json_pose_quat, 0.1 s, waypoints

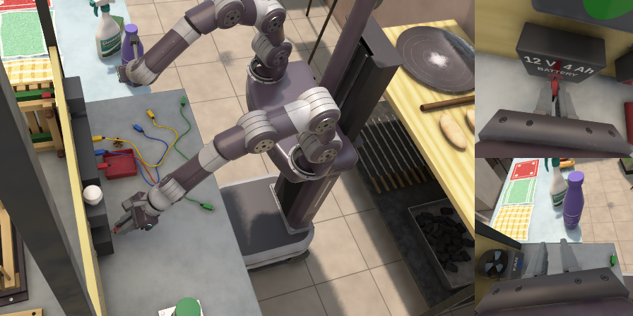R 515 -256 202, 12 -70 -70, -99 -15 -2, 27. L 628 205 63, 65 0 -76, 0 -100 0, 13. Base. Camera 669 806 1324, -29 -49 -82, -94 31 14
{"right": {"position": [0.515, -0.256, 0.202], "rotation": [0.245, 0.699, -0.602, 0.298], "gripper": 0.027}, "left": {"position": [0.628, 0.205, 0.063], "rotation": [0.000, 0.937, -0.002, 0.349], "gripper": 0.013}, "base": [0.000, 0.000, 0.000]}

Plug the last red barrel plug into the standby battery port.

{"right": {"position": [0.514, -0.257, 0.202], "rotation": [0.244, 0.702, -0.597, 0.300]}, "left": {"position": [0.638, 0.205, 0.065], "rotation": [0.004, 0.934, -0.001, 0.357], "gripper": 0.000}}
